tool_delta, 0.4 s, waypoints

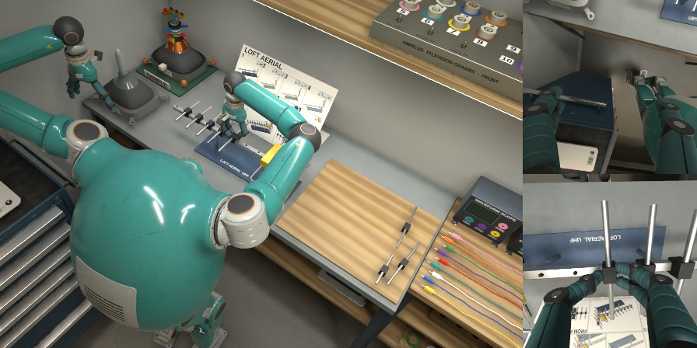R -35 1049 1001, -1 100 2, -82 -2 57, 15, tips 0 -17 145, 12 15 146, -12 15 146. L -458 852 930, 0 100 0, 89 0 -46, 126, tips 0 75 145, 12 -74 147, -12 -74 147. Base. Camera 1186, 5 78 62, 100 -6 0

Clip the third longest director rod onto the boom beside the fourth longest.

R500500504500500500486t500526486i500479491m500479491 L500500500 B500500500
